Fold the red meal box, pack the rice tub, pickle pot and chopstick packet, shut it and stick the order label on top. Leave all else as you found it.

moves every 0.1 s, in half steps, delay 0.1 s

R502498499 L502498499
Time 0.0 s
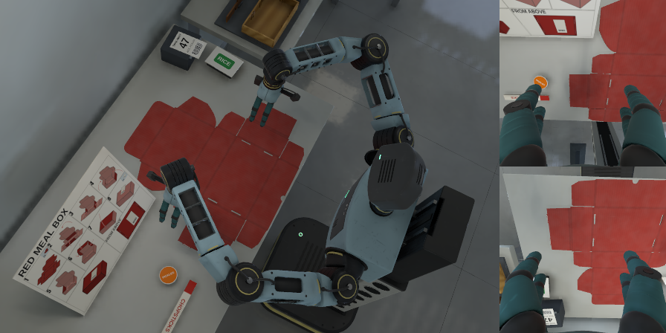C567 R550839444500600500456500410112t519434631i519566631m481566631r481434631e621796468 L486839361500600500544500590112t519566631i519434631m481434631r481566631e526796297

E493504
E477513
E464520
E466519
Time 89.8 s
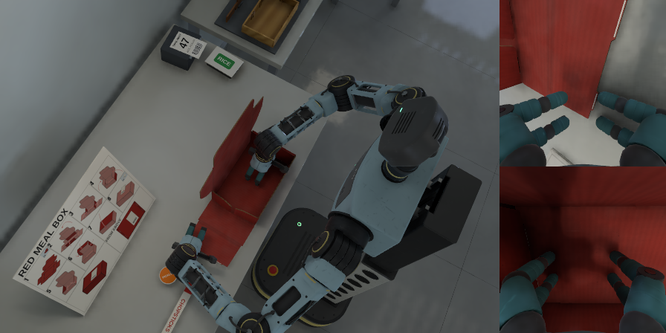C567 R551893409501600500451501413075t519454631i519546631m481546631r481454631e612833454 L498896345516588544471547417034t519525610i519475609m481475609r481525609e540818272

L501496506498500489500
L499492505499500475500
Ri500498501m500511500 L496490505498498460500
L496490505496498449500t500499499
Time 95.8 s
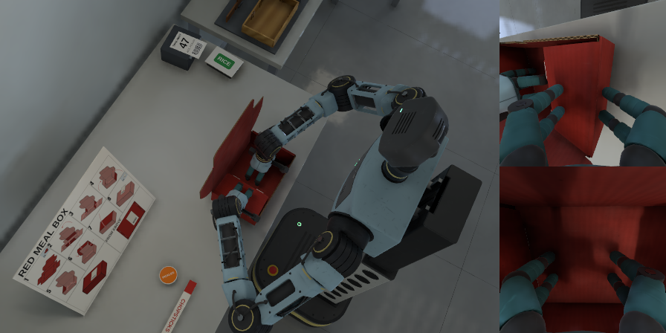C567 R551893409500600501450501413075t519454631i519546631m481546631r481454631e612833454 L532879375521591536455542421052t519533623i519465631m481464631r481531622e534821281

L496538498467500519500t500500498i500501500m500501500r500500498
L495540496
L495542496488500507500
L497546495486500508500t500500499
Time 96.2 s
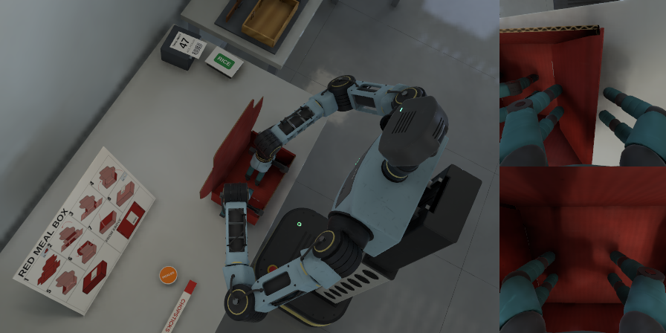C567 R551893409500600500450501413076t519454631i519546631m481546631r481454631e612833454 L531885375510598517451520415054t519534622i519464631m481464631r481531622e533825290

L498542497483500507500t500499499r500500499
L499528498m500502500r500500499
Ri500496501 Lr500500499
Rm500508500 Lt500500499i500502499r500500499
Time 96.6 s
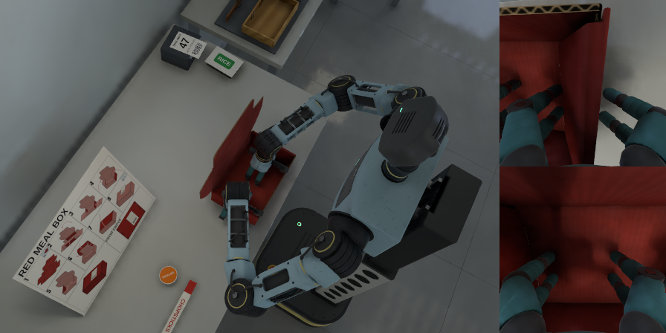C567 R551893409500600500450501413076t519454631i519546631m481546631r481454631e612833454 L531892374506599510451512414053t519533621i519464631m481464631r481531620e533828293

Lr500500499
Lt500500499
Lt500500499i500502499m500502499
Rm500507500 Li500502499r500499499
Rm500507501 Lt500499499
Li500502498m500502499r500499499
Lt500499499
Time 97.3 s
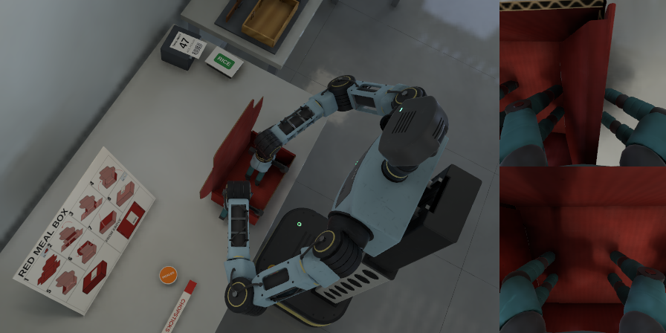C567 R551893409500600500451500413076t519454631i519546631m481546631r481454631e612833454 L531892374506599509451511414051t519532619i519465629m481464630r481530618e533828294

Lm500502498r500500499
Ri500496501 Li500502498r500500499
Lr500499499
Lt500499499m500502498r500499499
Li500502499r500499499
Lt500499499i500502499
Lt500499499i500502498m500503498r500499499
Lt500499499r500499499
Rm500507500 Lt500499499i500502498r500499499
Lt500499499i500502498m500502498r500499499
Lt500499499i500502498r500499499
Li500502498m500502498r500499499
Lt500499499i500502498m500503498r500499499
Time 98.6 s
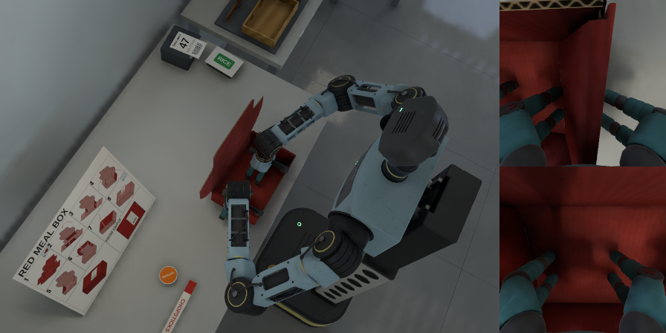C567 R551893409500600500451500413076t519454631i519546631m481546631r481454631e612833454 L531892374506599509451511414046t519529615i519466624m481466625r481526615e533828294

Ri500496500 Li500502498m500503498r500499499
Lt500499499i500502498m500502498r500499499
Lt500499499i500502498m500502498r500499499
Li500502498m500502498r500499499
Lt500499499i500502498m500502498r500499499
Lt500499499m500502498r500499498
Lt500499499i500502498m500502498
Lt500499499m500502498
Lt500499499i500502498m500502498r500499499
Ri500496501 Lt500499499i500502498m500502498r500499499
Lt500499499m500503498r500499499
